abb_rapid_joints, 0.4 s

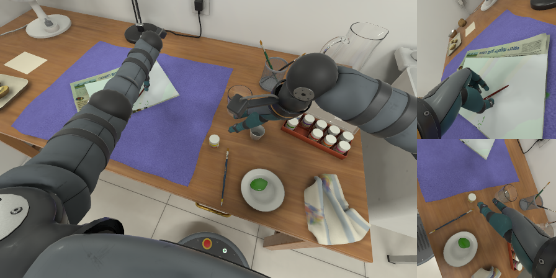R joints 81 27 -78 111 73 -90 46, 380 -18 884, -28 -23 -93, 76 54 -36, 48, tips 69 88 87, 35 146 93, 6 155 100, -23 148 93, -49 124 82. L joints 61 24 -25 33 -3 -88 86, 550 439 777, -1 -1 -100, 5 -100 1, 12, tips 15 -28 125, 15 -65 125, 6 -44 74, -10 -40 66, -21 -39 59. Torso joints 653. Camera 121 24 1280, 50 17 -85, 32 -95 0
T_ROB_R: MoveAbsJ [81.1,27.0,-77.5,111.2,72.7,-90.5,45.6], vmax, fine, tool0;
T_ROB_R: g_MoveTo 47.9;
T_ROB_R: Set_thumb [68.5,87.8,86.8];
T_ROB_R: Set_index [34.6,146.0,93.4];
T_ROB_R: Set_middle [5.8,155.4,99.9];
T_ROB_R: Set_ring [-22.9,147.8,93.1];
T_ROB_R: Set_little [-49.1,123.9,81.7];
T_ROB_L: MoveAbsJ [61.3,24.5,-25.4,32.6,-2.5,-87.9,85.5], vmax, fine, tool0;
T_ROB_L: g_MoveTo 11.6;
T_ROB_L: Set_thumb [15.0,-27.8,124.7];
T_ROB_L: Set_index [15.0,-65.1,125.2];
T_ROB_L: Set_middle [6.1,-43.7,74.4];
T_ROB_L: Set_ring [-9.8,-40.1,66.2];
T_ROB_L: Set_little [-21.2,-39.1,59.4];
Set_torso [653.5];

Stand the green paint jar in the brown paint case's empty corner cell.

T_ROB_R: Set_thumb [68.3,87.8,86.9];
T_ROB_R: Set_index [34.2,145.3,94.0];
T_ROB_R: Set_middle [5.5,157.0,98.0];
T_ROB_R: Set_little [-48.9,123.6,81.8];
T_ROB_L: MoveAbsJ [61.8,23.6,-25.6,29.5,-2.9,-85.6,86.1], vmax, fine, tool0;
T_ROB_L: g_MoveTo 12.1;
T_ROB_L: Set_thumb [15.2,-27.9,124.7];
T_ROB_L: Set_index [15.5,-64.9,125.5];
T_ROB_L: Set_middle [6.0,-43.5,74.5];
T_ROB_L: Set_ring [-10.0,-40.1,66.6];
T_ROB_L: Set_little [-21.0,-39.0,59.7];
